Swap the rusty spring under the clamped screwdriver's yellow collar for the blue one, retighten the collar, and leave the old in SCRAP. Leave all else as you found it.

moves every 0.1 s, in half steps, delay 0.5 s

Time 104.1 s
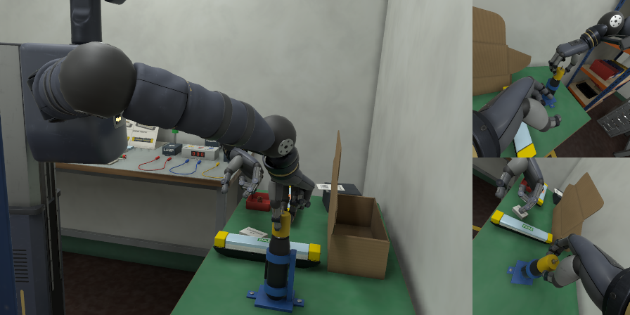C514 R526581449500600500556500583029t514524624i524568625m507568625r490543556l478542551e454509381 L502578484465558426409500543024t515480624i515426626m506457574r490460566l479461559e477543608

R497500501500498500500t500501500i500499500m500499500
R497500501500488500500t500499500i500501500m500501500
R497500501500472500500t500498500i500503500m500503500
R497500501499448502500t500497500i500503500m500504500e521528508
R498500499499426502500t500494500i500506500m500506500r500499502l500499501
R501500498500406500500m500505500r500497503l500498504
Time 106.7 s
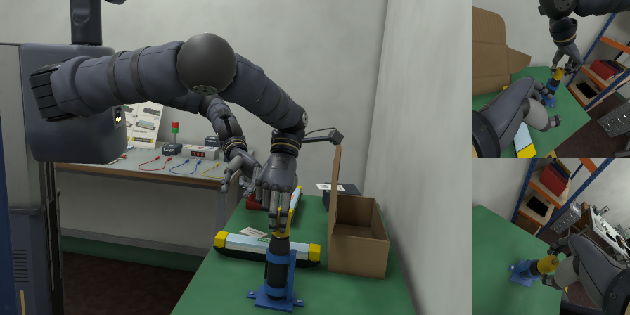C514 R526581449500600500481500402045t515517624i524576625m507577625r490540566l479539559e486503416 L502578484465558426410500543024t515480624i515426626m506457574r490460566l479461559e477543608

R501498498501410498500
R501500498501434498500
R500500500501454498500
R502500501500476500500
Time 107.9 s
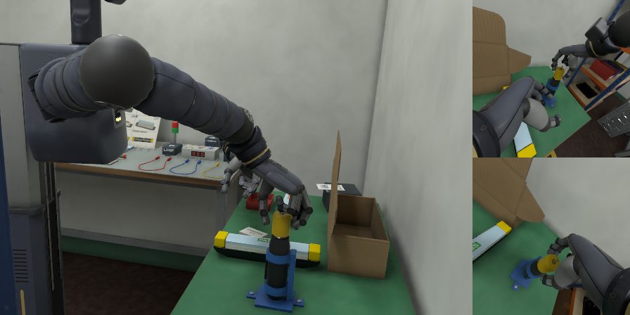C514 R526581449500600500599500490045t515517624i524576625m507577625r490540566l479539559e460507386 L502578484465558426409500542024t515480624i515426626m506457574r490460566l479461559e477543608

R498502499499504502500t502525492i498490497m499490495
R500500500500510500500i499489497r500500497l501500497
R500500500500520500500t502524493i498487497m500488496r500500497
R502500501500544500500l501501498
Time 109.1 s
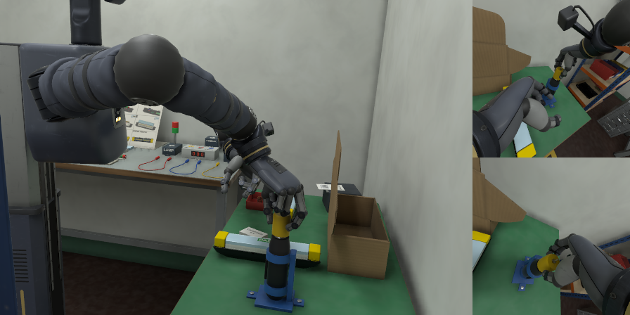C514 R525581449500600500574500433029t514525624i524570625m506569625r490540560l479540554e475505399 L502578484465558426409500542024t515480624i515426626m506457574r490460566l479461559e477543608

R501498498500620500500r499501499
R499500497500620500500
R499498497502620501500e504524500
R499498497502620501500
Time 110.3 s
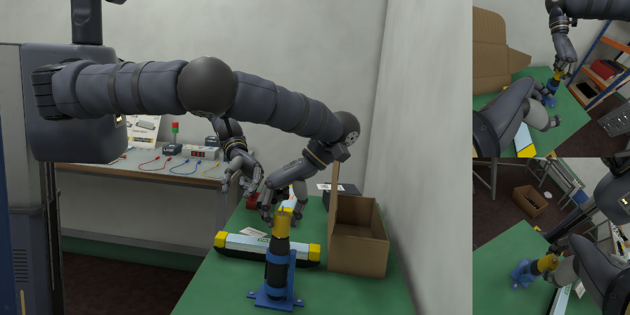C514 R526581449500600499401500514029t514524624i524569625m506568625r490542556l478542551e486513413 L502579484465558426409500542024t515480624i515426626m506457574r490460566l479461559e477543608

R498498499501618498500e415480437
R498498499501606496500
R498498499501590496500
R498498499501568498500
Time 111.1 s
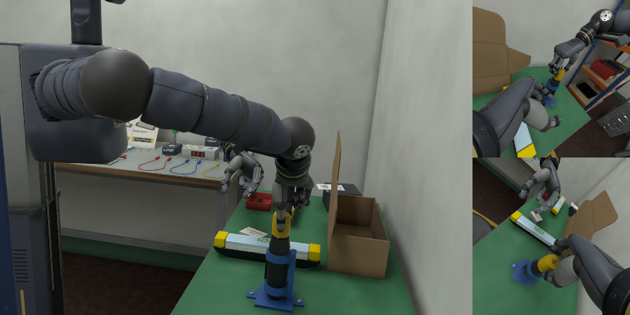C514 R526581449499600499537501593029t515525624i524569625m506569625r490543556l478542551e456509383 L502578484465558426409500543024t515480624i515426626m506457574r490460566l479461559e477543608

hold
Rt502513497i499494498m500495498
R497498501500496500500t500501500i500500501m500499500
R497498501500486500500t500499500i500501500m500501500
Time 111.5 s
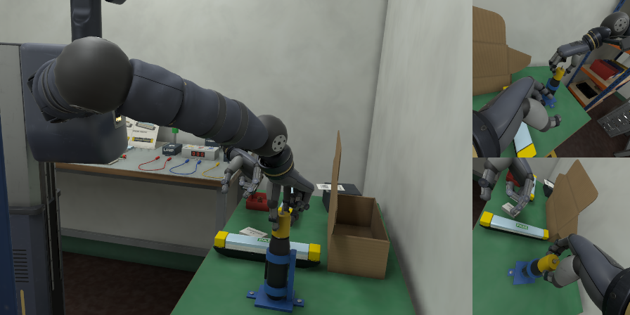C514 R526581449499600500563501578029t515525624i524569625m506569625r490543556l478542551e454508382 L502579484465558426409500543024t515480624i515426626m506457574r490460566l479461559e477543608

R499500502500474500500t500497500i500502500m500502500
R500500500500450500500t500497500i500503500m500504500e516532504
R498500499500426500500t500494500i500506500m500506500r500499502l500499501
R501500498500406500500i500504500r500498504l500500503
R502500501500394500500t500497500i499502500m501503500r500499503l500499504
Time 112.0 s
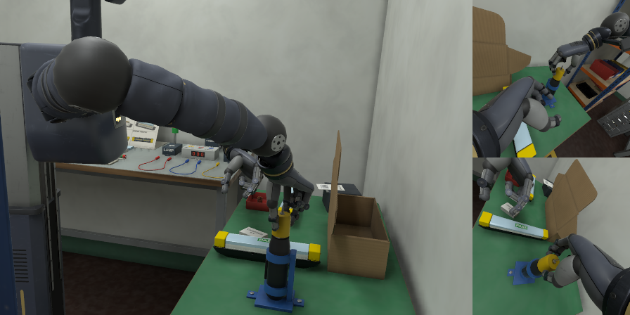C514 R526581449500600500560500580032t515524624i524571626m505570625r490543556l478542551e454508382 L502578484465558426409500543024t515480624i515426626m506457574r490460566l479461559e477543608

R501500503500386500500r500499506
R501500503500382500500l501498504
R500500500500382500500r500499505e578502580
R501500498500382500500r500500502l501499503e569492582
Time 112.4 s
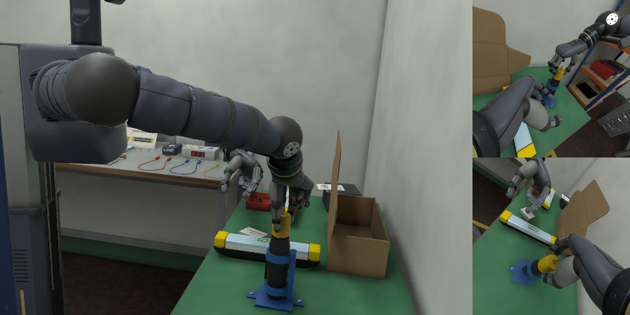C514 R525581449499600499522501598041t515519624i524575626m505575625r490542557l478541552e461514385 L502578484465558426409500542024t515480624i515426626m506457574r490460566l479461559e477543608

R499500497498382499500r500500502
R500500500498382499500l500500502
R501500498498382499500e534482561
R501500498496382499500
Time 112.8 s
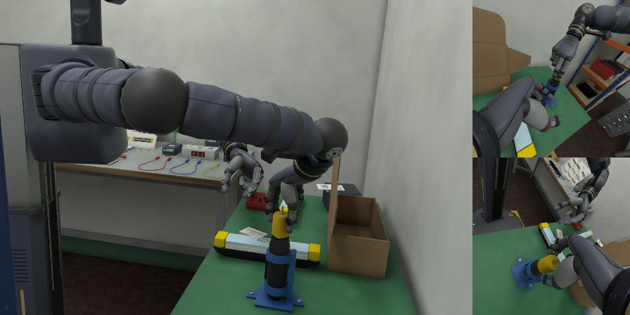C514 R526581449500600500441500581044t515517624i524576626m506577625r490541563l478540557e477517399 L502578484465558426409500542024t515480624i515426626m506457574r490460566l479461559e477543608

R501498498497380497500e515452540
R501500498498380499500e504446527
R499498497498382499500
R499500497500384500500
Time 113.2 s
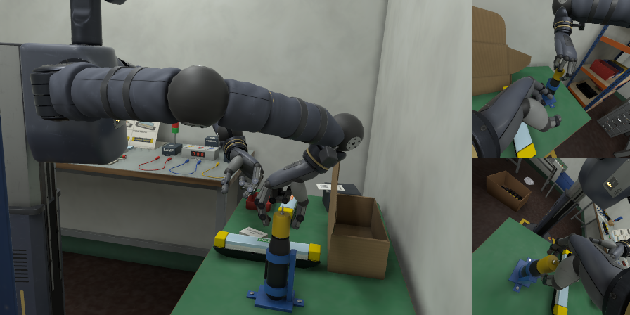C514 R525581449500600502400500507044t515517624i523576626m506577625r490540566l478539559e487515414 L502578484465558426409500542024t515480624i515426626m506457574r490460566l479461559e477543608

R501498498500384500500e481466478
R501500498500382500500e474476462
R500500500500382500500
R498500499500384500500
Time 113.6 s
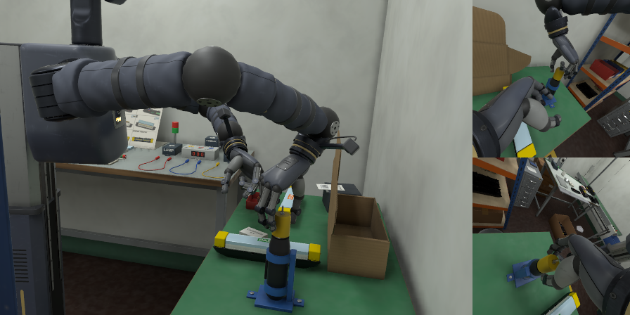C514 R526581449500600500432500427044t515517624i523576626m506577625r490540566l478539560e488506419 L502578484465558426409500543024t515480624i515426626m506457574r490460566l479461559e477543608

R498498499500384500500
R497500501500384500500e430526409
R500500500501396498500
R501500498501412498500e430536426
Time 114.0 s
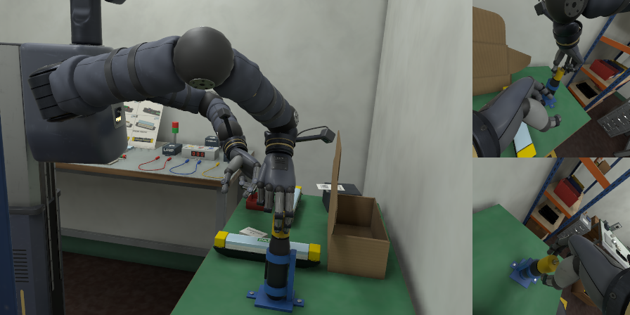C514 R526582449500600500513500401044t515517624i523576626m506577625r490540566l478539560e483501411 L502578484465558426409500543024t515480624i515426626m506457574r490460566l479461559e477543608

R500498500500432500500e443534443
R501500498500454500500
R503500499501476498500
hold
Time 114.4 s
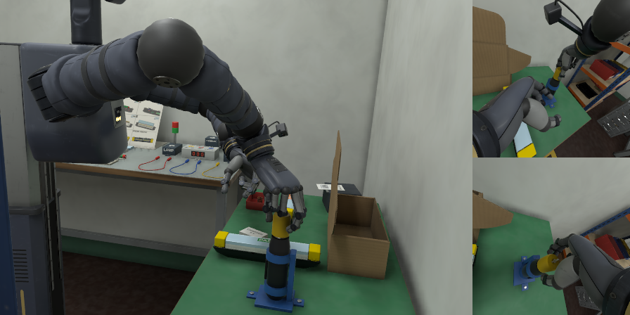C514 R525581449499600500578501437044t515517624i523576626m506577625r490540566l478539560e473502398 L502578484465558426409500543024t515480624i515426626m506457574r490460566l479461559e477543608

hold
hold
R500502500501500503500t500508500i500492500m500492500
Rt500512500i500488500m500488500
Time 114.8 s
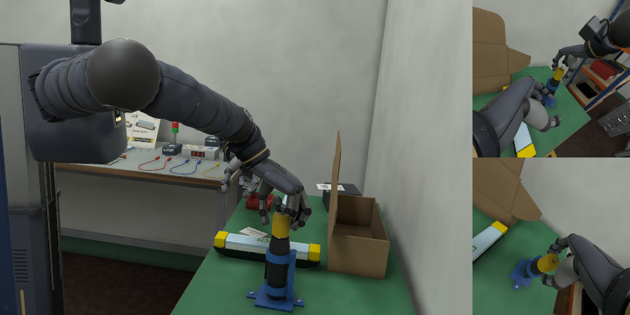C514 R525581449500600499599500487044t515517624i523576626m506577625r490540566l478539560e461508386 L502578484465558426409500542024t515480624i515426626m506457574r490460566l479461559e477543608

Rt501503500i500498500m500498500
R500500500500502500500t501508498i499496498m500498498r500500498l501500498
Rt502517495i499493497m500494496r500500497
R498500499500504500500t502520494i499490497m499491496l501501497
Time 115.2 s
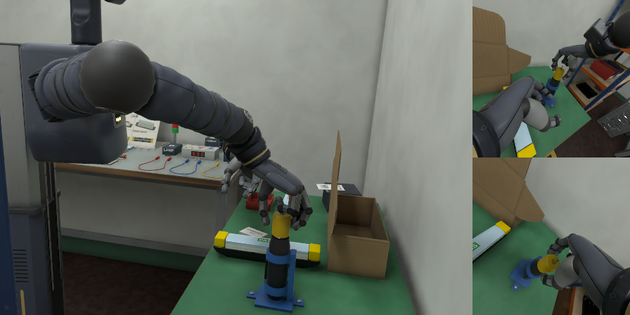C514 R526581449500600500599500489041t515518624i523574626m506575626r490540566l478539560e460508385 L502578484465558426409500542024t515480624i515426626m506457574r490460566l479461559e477543608

R500500500500510500500m499492498r500500497
R500498500500520500500t502520495i498488498m499490498r500500497l501500497
R501498498500544500500l500500498
R501500498499568502500t502521494i498487497m500490497r500500497l500500498
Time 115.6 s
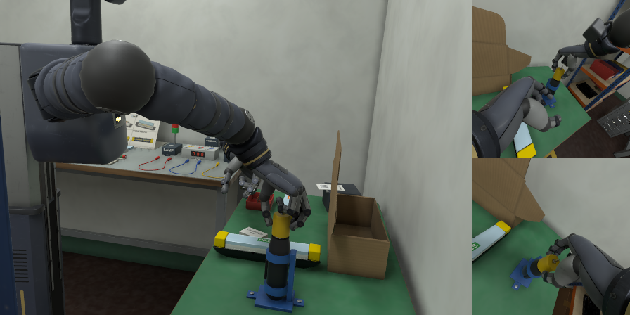C514 R526582449499600500599501488031t515524624i523570625m507570624r490540564l479539558e461508386 L502578484465558426409500543024t515480624i515426626m506457574r490460566l479461559e477543608

R500500500499594502500t502522493l500500498
R500500500497612501500t502523493m500490496r500501497l500501498e577494577
R501500498497618501500t502524493r500501497l500501498
R501500498497618501500l500501498
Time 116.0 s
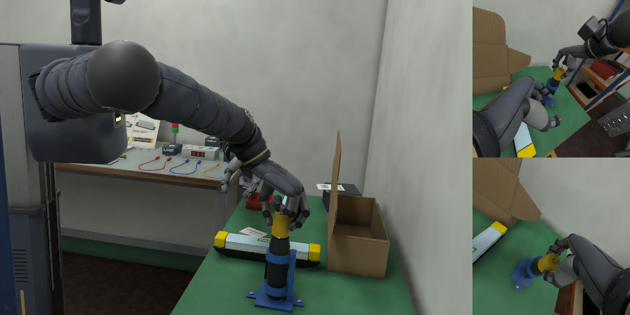C514 R525582449500600501596501470029t515525624i524570625m506569625r490540561l479540555e464508388 L502578484465558426409500542024t515480624i515426626m506457574r490460566l479461559e477543608

R499500497497618501500e549496573
R499500497497620501500r500501499l500501499e539478571
R499500497498620499500e527486553
R499500497500618500500e518496537
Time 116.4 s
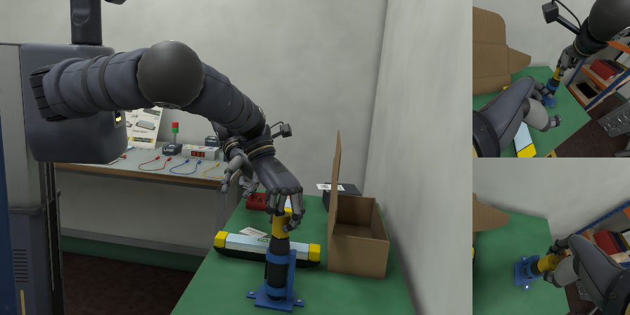C514 R526582449499600501548501412029t515524624i523569625m506569625r490541558l478541553e479508403 L502578484465558426409500542024t515480624i515426626m506457574r490460566l479461559e477543608

R499500497500618500500r500501499
R499498497500620500500
R499498497499620502500
R499500497499618502500e487516472
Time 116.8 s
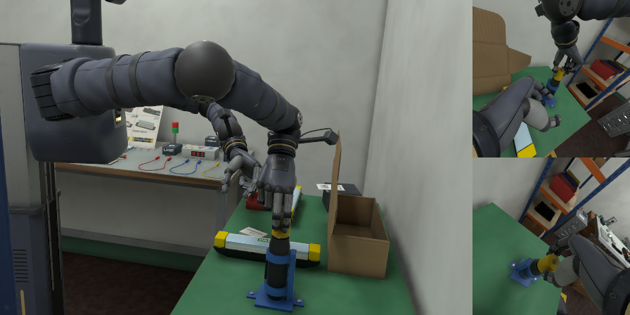C514 R526582449499600500462500408029t515524624i523569625m506569625r490542556l478542551e487506417 L502579484465558426409500542024t515480624i515426626m506457574r490460566l479461559e477543608

R498498499500618500500
R496498499498620499500
R496500499500620500500
R498498499501618498500
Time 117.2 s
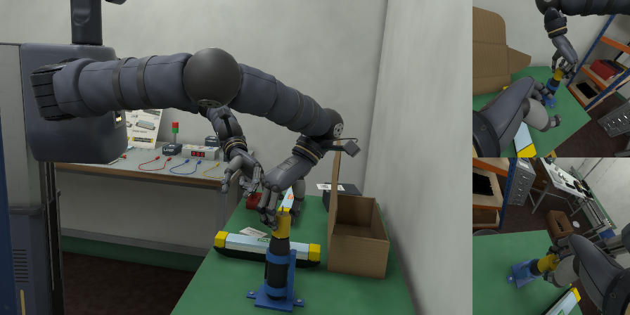C514 R526582449499600500404499471029t514525624i523569625m506569625r490543556l478542551e489511418 L502579484465558426409500542024t515480624i515426626m506457574r490460566l479461559e477543608

R498498499501618498500
R498498499501620498500
R498498499501620498500
R498498499501618498500
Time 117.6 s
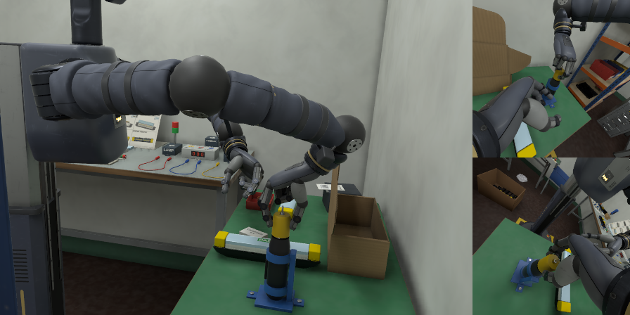C514 R526582449499600500417499556029t514525624i523569625m506569625r490543556l478542551e482512406 L502579484465558426409500543024t515480624i515426626m506457574r490460566l479461559e477543608

R498498499501606498500
R498498499501590498500e448488469
R500498500501566498500e465496480
R499498502499544497500e477500487
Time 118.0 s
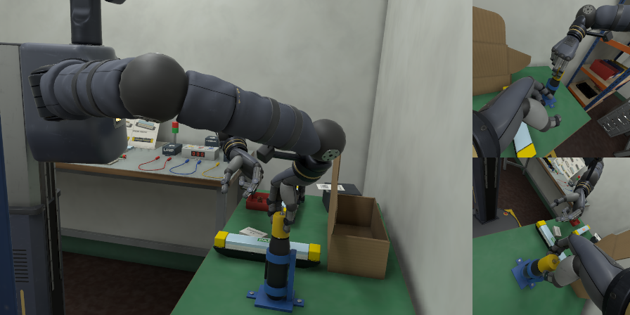C514 R526582449499600499490500600029t514525624i523569625m506569625r490543556l478542551e466511389 L502578484465558426409500543024t515480624i515426626m506457574r490460566l479461559e477543608

R499498502499524497500
R499498502501508498500
hold
hold
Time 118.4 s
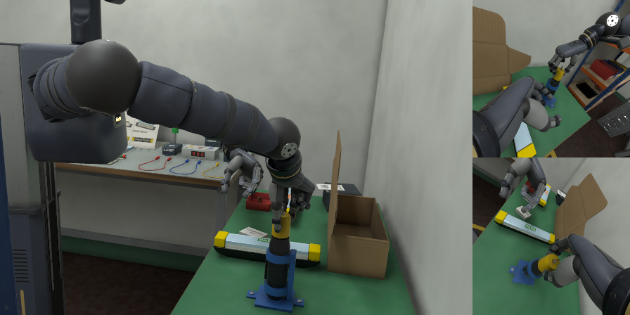C514 R526582449498600500550501587029t514525624i523570625m506569625r490543556l478542551e457509383 L502578484465558426409500543024t515480624i515426626m506457574r490460566l479461559e477543608

R500498500
Rt502518495i499490498m500492498
Rt500506498i500497499m500497499
R500498500500496500500t500499500i500501500m500501500
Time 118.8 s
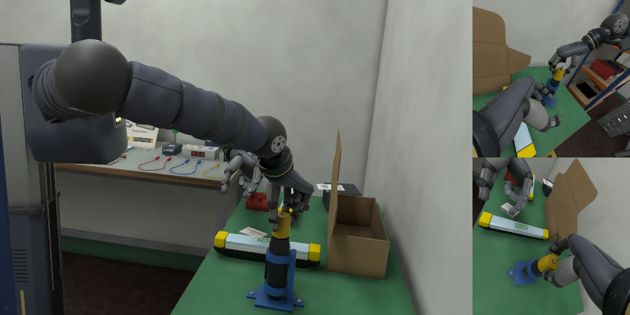C514 R526582449499600500563500578029t514525624i523569625m506569625r490543556l478542551e454509381 L502578484465558426409500543024t515480624i515426626m506457574r490460566l479461559e477543608

R500498500500486500500t500498500i500502500m500502500
R500500500500474500500t500497500i500503500m500503500
R499500502500450500500t500496500i500504500m500504500e516530504
R500502500500426500500t500494500i500504500m500504500r500500503l501498502
R500502500500406500500t501496500r500499504l500499503
R500500500503394499500r500498507l501498506
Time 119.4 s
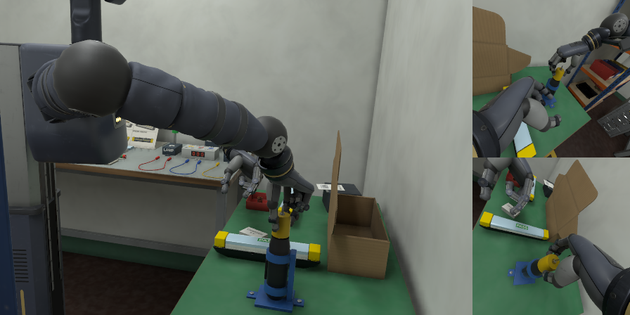C514 R526582449499600500560500580032t514523624i524571625m506571625r490543556l478542551e454509381 L502578484465558426409500543024t515480624i515426626m506457574r490460566l479461559e477543608

R499500502503386499500r500499504
R499500502500382500500r500500504l500500503
R500500500500382500500r500500502l500500502e580496582
R500500500500382500500r500500502l500500502
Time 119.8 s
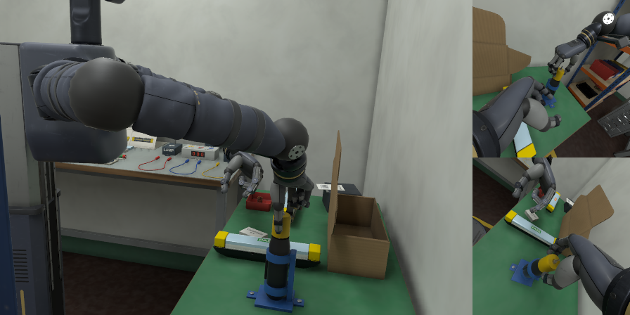C514 R525582448499600500522500598042t514519624i524575625m506575625r490542557l478541552e458514383 L502578484465558426409500542024t515480624i515426626m506457574r490460566l479461559e477543608

R502498501499382497500r500500502
R500500500499380497500r500500502e547488572
R501500498498380499500r500499501
R501498496496382499500e524468550
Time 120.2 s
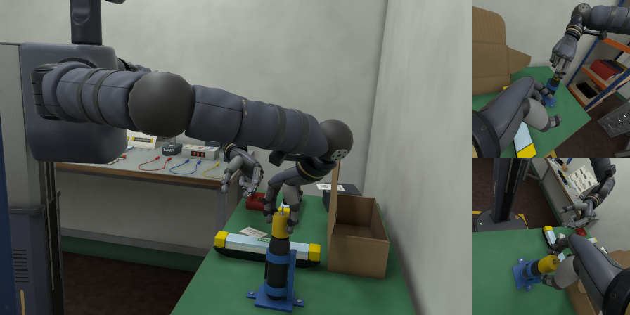C514 R525582449499600501433498574043t515517624i524576625m506576625r490541564l478540558e477517399 L502579484465558426409500542024t515480624i515426626m506457574r490460566l479461559e477543608

R501498498497382497500e512450537
R501498498499382497500e501450520
R499500497500382500500
R499500497500382500500
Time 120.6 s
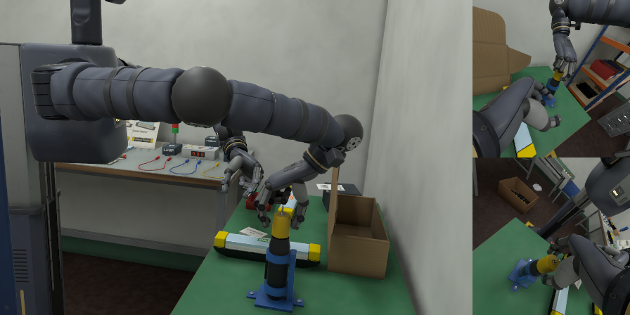C514 R525582449499600502400499506043t515517624i524576625m506576625r490541566l478539559e486516411 L502579484465558426409500542024t515480624i515426626m506457574r490460566l479461559e477543608

R501500498501382498500e480466475
R501500498501382498500
R498498499500384500500
R500498500500384500500
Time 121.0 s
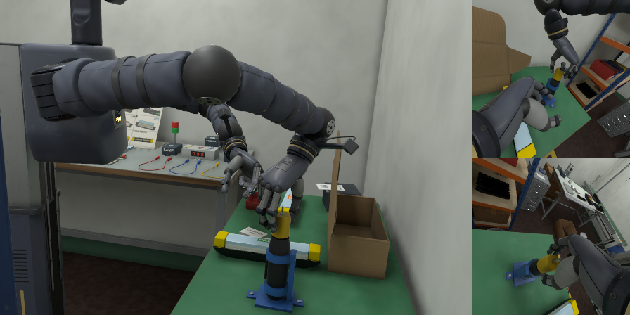C514 R526582449499600501431500427043t515517624i524576625m506576625r490540566l478539559e489508419 L502578484465558426410500543024t515480624i515426626m506457574r490460566l479461559e477543608

R500500500502384501500e444504423
R499500502503384499500e430526409
R498500499503396499500e425538411
R499500497501410498500
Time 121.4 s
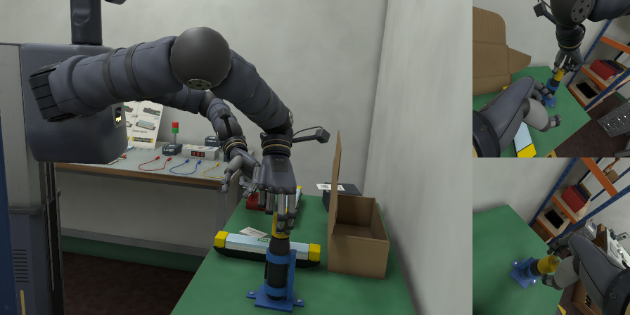C514 R526582449499600500524501403043t515517624i524576625m506576625r490540566l478539559e483500411 L502578484465558426409500543024t515480624i515426626m506457574r490460566l479461559e477543608

R501500498501432498500
R503498499501454498500
R502500501500476500500e479514481
hold
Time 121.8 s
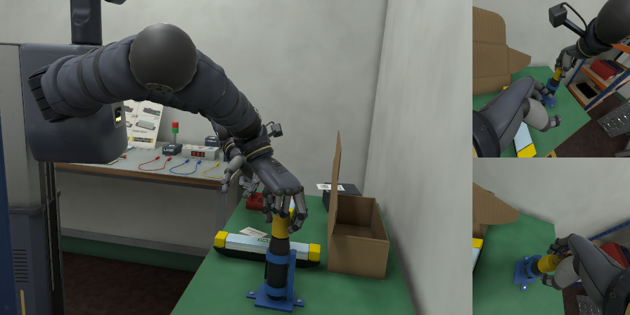C514 R525582449499600500588501453043t515517624i524576625m506576625r490540566l478539559e469504393 L502579484465558426409500543024t515480624i515426626m506457574r490460566l479461559e477543608

hold
hold
Rt500503500i500496500m500497500
R500500500501502498500t500511500i500488500m500489500
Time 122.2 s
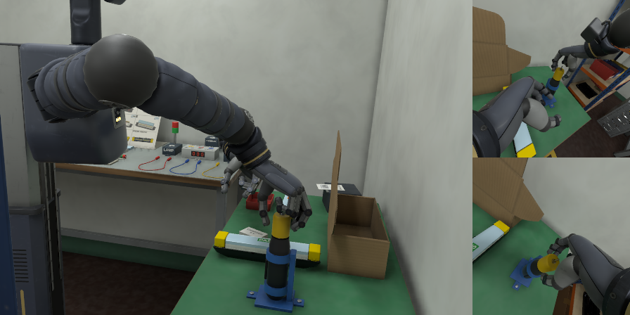C514 R526582449499600500599501489043t515517624i524576625m506576625r490540566l478539559e461507386 L502578484465558426409500543024t515480624i515426626m506457574r490460566l479461559e477543608

Rt500504500i500498500m500499500
Rt501512498i499495499m500495499r500500498l500500499
R500500500500502500500t502520495i498492497m500493497r500500497l501500497
R500500500500504500500t502525493i499488497m500489496
R500498500500510500500t502523493r500500497
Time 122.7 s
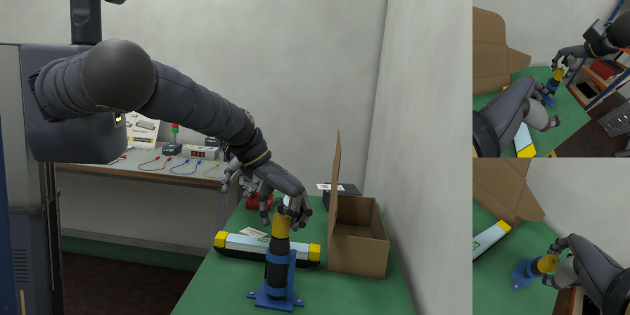C514 R526582449499600500599501489042t515518624i524575625m506575625r490540566l478539559e461508386 L502578484465558426409500542024t515480624i515426626m506457574r490460566l479461559e477543608

R500498500500520500500t502524493i499487497m500489497r500500497l500500498
R502498501500542500500l500500498
R502498501500568500500r500500497l500501498
R500500500500594500500l500501498e570488564
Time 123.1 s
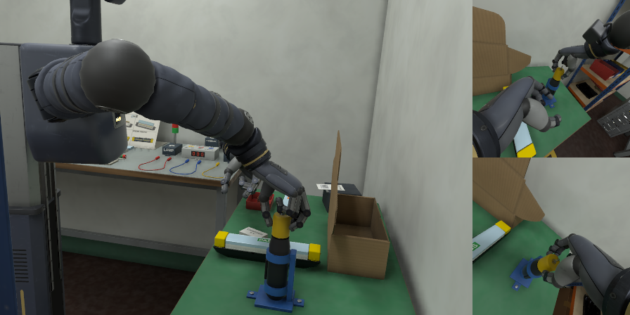C514 R525582449500600500599500487030t515525624i523570625m506569625r490540563l479540557e461508386 L502578484465558426409500543024t515480624i515426626m506457574r490460566l479461559e477543608

R501500498499612502500t503525492r500501497l500501498
R501500498499618502500
R501500498499620502500t504525492l500501498
R501500498499620502500r499501499e548500570
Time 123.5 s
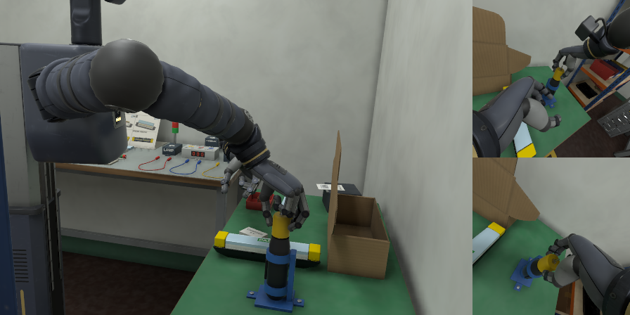C514 R526582449500600501593500464029t515525624i525569625m506569625r491540560l479540555e467508391 L502578484465558426409500542024t515480624i515426626m506457574r490460566l479461559e477543608

R499500497499620502500e537482566
R501498498500620500500e528490554
R501498498500620500500r500501499
R499498497500618500500
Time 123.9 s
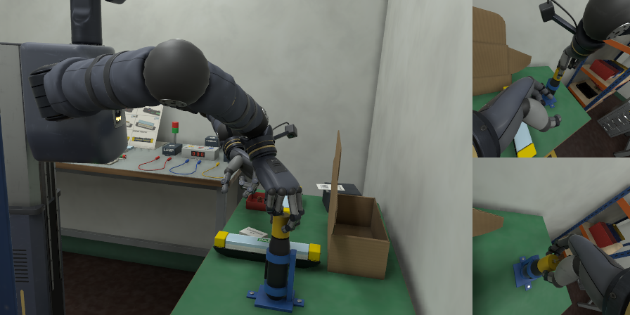C514 R526582449500600501538501407029t514525624i525569625m506569625r491541557l479541552e482509406 L502578485465558426409500542024t515480624i515426626m506457574r490460566l479461559e477543608

R499498497502618501500
R499498497502620501500e494520483
R499498497500620500500
R499498497500620500500
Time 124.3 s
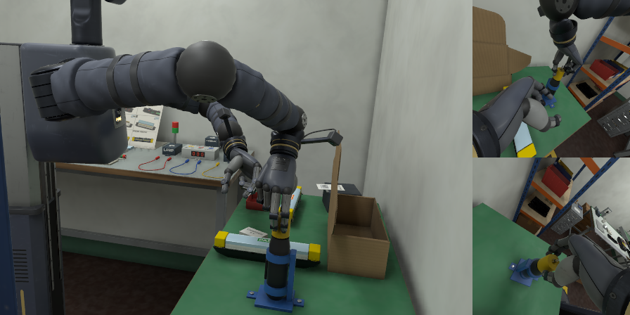C514 R526582449500600501462501408029t515525624i525569625m506569625r490541557l478542551e487507416 L502578484465558426409500542024t515480624i515426626m506457574r490460566l479461559e477543608

R499498497502620501500
R497498497502620501500
R496498499501620498500
R498498499501620498500
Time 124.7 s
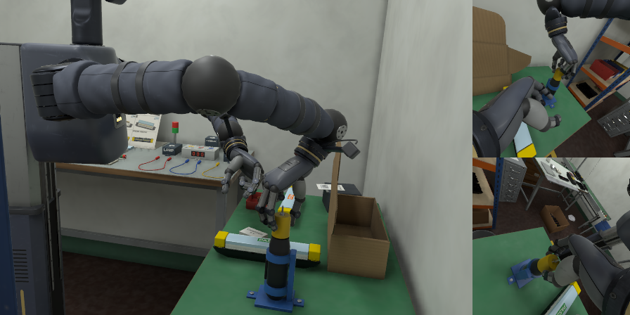C514 R526582449500600500402500482029t515525624i525569625m506569625r490542556l478542551e488513415 L502578484465558426409500542024t515480624i515426626m506457574r490460566l479461559e477543608

R498498499501620498500t505525492m500489496r500501500
R498498499501620498500
R498498499501618498500
R498498499503606499500e431474456
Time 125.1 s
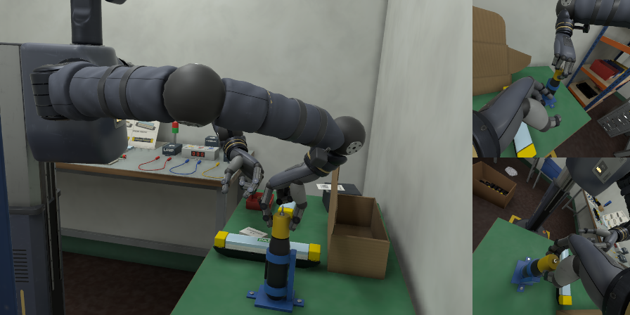C514 R526582449499600500423500564029t514525624i524569625m506569625r490542556l478542551e478515401 L502579484465558426409500543024t515480624i515426626m506457574r490460566l479461559e477543608

R498498499503590499500
R498498499501568498500
R497496501501546498500e478490489
R499496502501524498500
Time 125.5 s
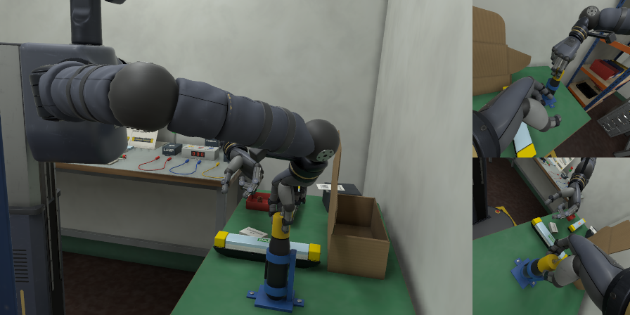C514 R526582449499600499490501600029t515525624i525569625m506569625r490543556l478542551e466514388 L502579484465558426409500543024t515480624i515426626m506457574r490460566l479461559e477543608

hold
hold
hold
Rt505525492
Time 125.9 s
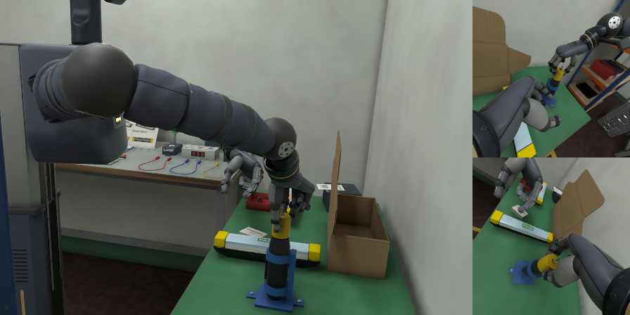C514 R526582449499600500557500582029t515525624i525569625m507569625r490543556l478542551e454509382 L502578484465558426409500543024t515480624i515426626m506457574r490460566l479461559e477543608

hold
R499494504
hold
hold
Rt502513497i499494499m500494498
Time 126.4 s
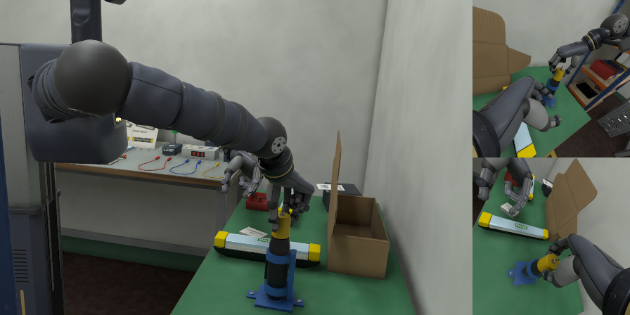C514 R526582449499600501563500578029t515525624i525569625m507569625r490543556l478542551e454509381 L502578484465558426409500543024t515480624i515426626m506457574r490460566l479461559e477543608

R499494504501496498500t500501500i500499500m500499500
R499496504501486498500t500499500i500501500m500502500
R497496501500474500500t500498500i500503500m500503500
R497498501498450499500t500498500i500504500m500504500e519528507
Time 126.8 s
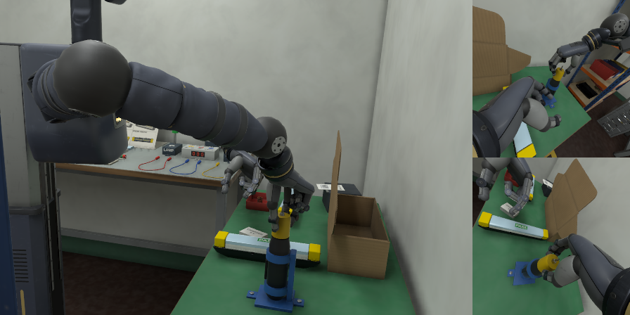C514 R526582449499600501563500578029t516525624i525569625m507569625r490543556l478542551e454509381 L502579484465558426409500543024t515480624i515426626m506457574r490460566l479461559e477543608

R500500500498426499500t500494500i500506500m500506500r500499502l500499501
R501502498500406500500r500498504l500499504
R502500501502394501500i499503500m500503500r500499503l500499503
R501500503500386500500t499499500r500499506l501499505
R499500502501382498500l500500503
